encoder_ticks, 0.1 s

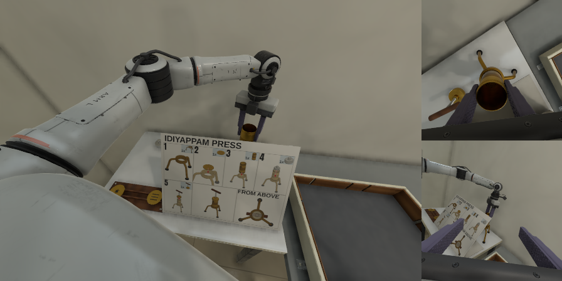R joints -16 43 60 123 -50 86 -51, 329 -312 1178, 49 86 -15, 87 -47 17, 128. L joints 95 17 -95 61 -84 89 42, 583 118 977, 0 0 -100, -4 -100 0, 58. Torso joints 389. Base. Head 30 45. Camera 141 40 1360, 62 35 -70, 49 -87 0
1863,2538,2727,3442,1480,3023,1468,128,3128,2239,970,2740,1088,3064,2521,58,389,0,0,2048,2386,2556

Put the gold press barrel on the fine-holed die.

1863,2538,2728,3443,1480,3023,1468,128,3123,2243,979,2744,1081,3068,2221,48,389,0,0,2048,2385,2556
